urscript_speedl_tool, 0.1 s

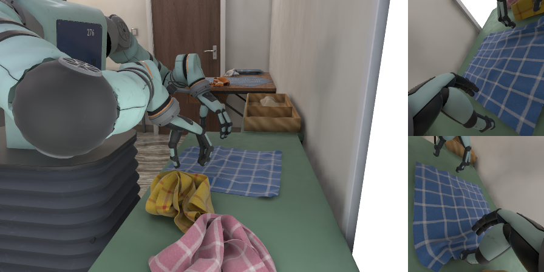R -35 247 626, -1 100 0, 93 1 36, 41, tips 13 12 104, 17 66 106, 4 67 105. L 23 246 847, -1 100 1, -80 -1 60, 56, tips 13 -6 105, 18 -74 106, 3 -75 105. Base. Camera 297, 0 29 96, 100 1 0

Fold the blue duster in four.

speedl(in_tool([-0.037, 0.037, -0.029, -0.03, 0.00, 0.40]), a=5) # right
rq_move(95) # right
set_thumb([0.000, -0.010, 0.000]) # right
set_index([0.000, 0.013, 0.000]) # right
set_middle([0.000, 0.015, 0.000]) # right
speedl(in_tool([-0.031, -0.062, -0.029, 0.03, -0.01, -0.58]), a=5) # left
rq_move(81) # left
set_thumb([0.000, 0.000, 0.000]) # left
set_index([0.000, 0.023, 0.002]) # left
set_middle([0.000, 0.000, 0.000]) # left
set_base([0.000, 0.000, 0.00])
